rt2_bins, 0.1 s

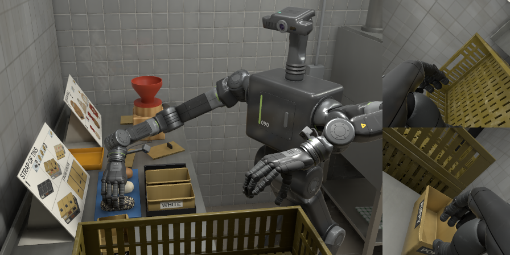R 573 -196 131, 18 26 -95, 52 79 32, 30, tips 16 25 124, 21 70 126, 4 69 125, -13 70 121, -27 72 109. L 434 288 365, 44 -4 -90, -79 46 -41, 71, tips 15 -4 125, 21 -90 126, 4 -90 125, -12 -91 122, -27 -92 108. Base. Camera 1067 824 900, -56 -72 -41, -79 61 1

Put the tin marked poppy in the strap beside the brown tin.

0 130 126 126 128 128 136 176 128 128 128 128 128 128 128 128 128 128 128 128 128 128 128 128 128 128 128 128 128 65 128 128 128 128 128 128 128 128 128 128 128 128 128 128 128 128 128 128
